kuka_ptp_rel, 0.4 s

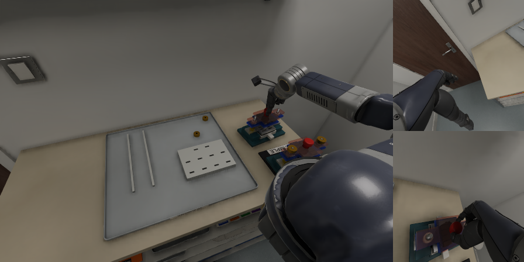R joints 92 96 -100 79 71 -51 47, 431 -640 137, 2 0 -100, 64 -76 2, 14, tips 15 26 124, 16 68 126, 6 42 68, -10 43 56, -22 42 51. L joints 94 89 -44 97 93 -99 4, 368 450 346, 0 0 -100, -100 0 0, 96, tips 15 12 123, 21 -106 124, 4 -106 125, -13 -107 122, -28 -104 102. Torso joints 596. Base. Head -34 44. Camera 100 -47 602, 59 -41 -70, -57 -83 0

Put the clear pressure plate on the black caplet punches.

R: PTP_REL {A1 -0.03, A2 -0.07, A3 -0.03, A4 -0.12, A5 0.01, A6 0.03, A7 -0.10}
R: GRIP(94.3)
R: SET_thumb({thumb_x -0.2, thumb_y -32.3, thumb_z -2.5})
R: SET_index({index_x 5.5, index_y 28.2, index_z -1.9})
R: SET_middle({middle_x 0.4, middle_y 55.3, middle_z 37.9})
R: SET_ring({ring_x 0.7, ring_y -2.8, ring_z 5.5})
R: SET_little({little_x -0.8, little_y -0.3, little_z 3.9})
L: PTP_REL {A1 -0.10, A2 0.05, A3 -0.06, A4 -0.03, A5 -0.04, A6 0.03, A7 0.06}
